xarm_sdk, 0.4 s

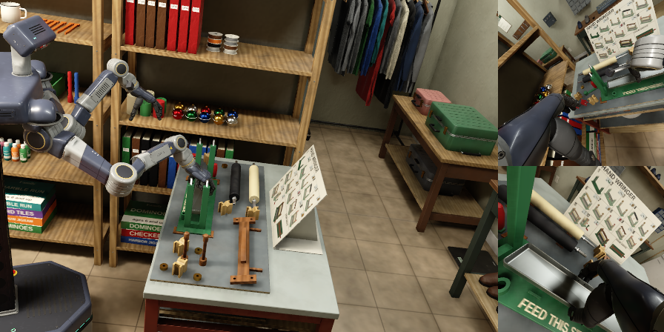R 659 -233 72, -1 0 -100, 91 -41 -1, 50, tips 15 15 124, 24 80 125, 6 80 125, -9 41 58, -21 40 53. L 484 15 300, 0 0 -100, -100 0 0, 96, tips 15 12 123, 21 -106 124, 4 -106 125, -13 -107 122, -28 -104 102. Base. Camera 11 -1828 1114, 42 78 -46, 90 -40 14
right.set_servo_cartesian([658.5, -232.5, 72.1, -179.6, -0.1, 65.8])
right.set_gripper_position(447)
right.move_thumb(15.2, 14.9, 124.3)
right.move_index(24.1, 80.4, 125.2)
right.move_middle(6.4, 80.4, 125.2)
right.move_ring(-9.5, 40.7, 57.9)
right.move_little(-21.3, 40.2, 52.7)
left.set_servo_cartesian([483.6, 14.7, 300.4, 179.9, 0.1, -90.0])
left.set_gripper_position(850)
left.move_thumb(15.1, 12.0, 123.1)
left.move_index(21.1, -105.7, 124.2)
left.move_middle(4.0, -106.2, 125.3)
left.move_ring(-12.5, -106.9, 121.5)
left.move_little(-28.1, -104.4, 102.2)
base.move(0.0, 0.0, 0.0)

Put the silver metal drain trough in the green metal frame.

right.set_servo_cartesian([658.8, -232.0, 55.9, -180.0, -0.3, 65.8])
right.set_gripper_position(319)
right.move_thumb(17.1, 38.6, 119.4)
right.move_index(22.8, 66.6, 123.3)
right.move_middle(5.9, 68.7, 122.0)
right.move_ring(-10.5, 41.7, 55.9)
right.move_little(-21.3, 41.3, 50.7)
left.set_servo_cartesian([483.6, 14.7, 300.3, 179.9, 0.1, -90.0])
